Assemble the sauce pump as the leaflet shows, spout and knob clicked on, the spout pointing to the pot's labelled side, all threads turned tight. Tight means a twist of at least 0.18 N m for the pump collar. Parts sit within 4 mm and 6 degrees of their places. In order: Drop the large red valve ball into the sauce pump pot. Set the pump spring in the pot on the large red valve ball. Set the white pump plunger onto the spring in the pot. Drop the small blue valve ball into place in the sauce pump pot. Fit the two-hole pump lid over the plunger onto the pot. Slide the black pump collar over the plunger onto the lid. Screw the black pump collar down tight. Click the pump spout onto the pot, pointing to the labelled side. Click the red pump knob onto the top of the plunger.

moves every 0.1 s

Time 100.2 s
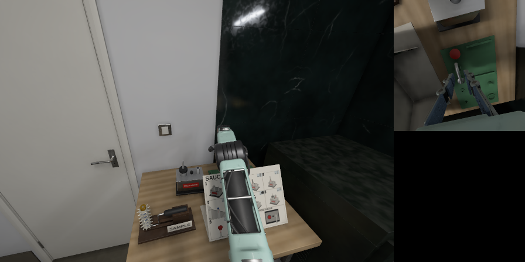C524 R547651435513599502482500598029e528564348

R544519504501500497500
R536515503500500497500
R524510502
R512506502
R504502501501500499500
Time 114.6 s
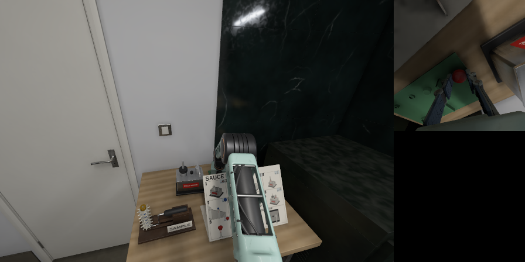C524 R533673432504597525401500517038e530553344

R498485502
R493474509
R488465516
R483458519
R479455519
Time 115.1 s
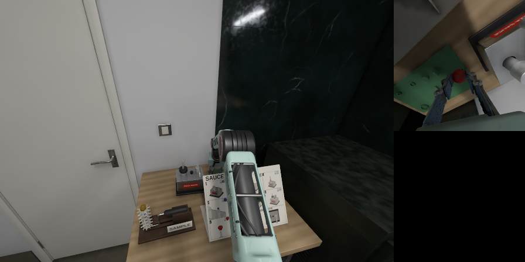C524 R528657437504597525401500517038e527550342

R474455515
R469457510
R465459504
R462461500
R460463497
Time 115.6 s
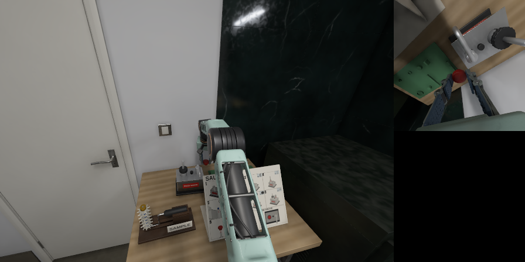C524 R510634441504597525401500517038e518546339

R458467494
R455471491
R453475489
R455482487
R460489487
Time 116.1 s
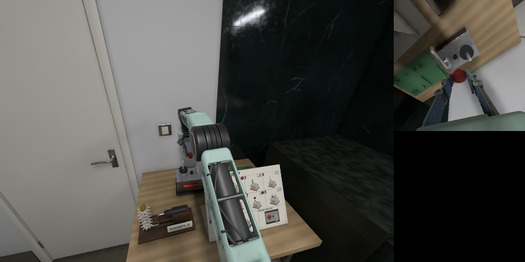C524 R486619436504597525401500517038e507543334

R471495489e490497495
R482498493e496498497
R492500496
hold
hold
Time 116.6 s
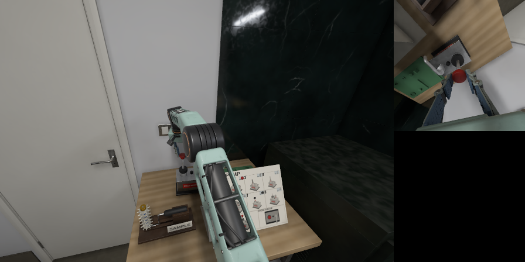C524 R477617432504597525401500517038e504542332

hold
hold
R500503499
R500506499
R500509499
